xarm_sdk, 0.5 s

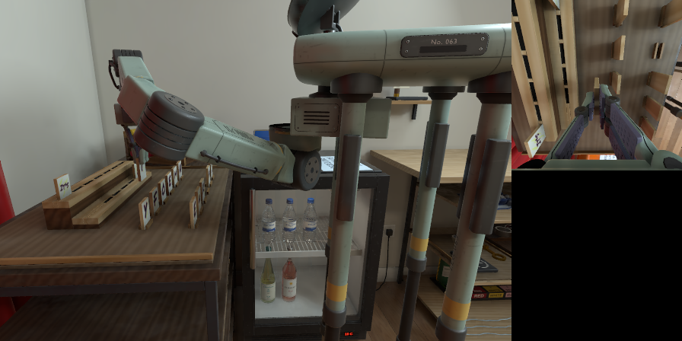R 650 47 1026, -1 0 -100, -96 -29 1, 7. Base. Camera 143 730 1200, 24 -94 -26, -97 -25 0
arm.set_servo_cartesian([649.9, 47.4, 1025.8, 179.2, 0.0, -72.9])
arm.set_gripper_position(49)
base.move(0.0, 0.0, 0.0)

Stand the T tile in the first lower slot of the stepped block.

arm.set_servo_cartesian([717.9, 109.7, 991.2, 179.9, 0.2, -72.9])
arm.set_gripper_position(0)
base.move(-0.2, -0.1, 0.0)
